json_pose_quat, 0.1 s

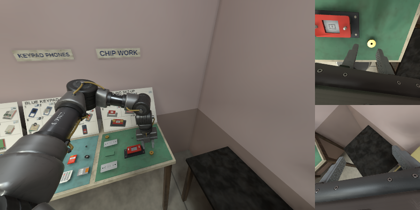R 479 -417 292, 71 25 -66, 19 -97 -16, 110. L 525 270 73, 4 -4 -100, 51 -86 6, 42. Base. Camera 133 36 610, 79 35 -50, 41 -91 0
{"right": {"position": [0.479, -0.417, 0.292], "rotation": [0.113, -0.910, -0.057, -0.395], "gripper": 0.110}, "left": {"position": [0.525, 0.270, 0.073], "rotation": [0.025, 0.964, 0.265, 0.013], "gripper": 0.042}, "base": [0.000, 0.000, 0.000]}

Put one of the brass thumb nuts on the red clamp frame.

{"right": {"position": [0.478, -0.417, 0.292]}, "left": {"position": [0.529, 0.255, 0.051], "rotation": [0.003, 0.928, 0.373, 0.004]}}
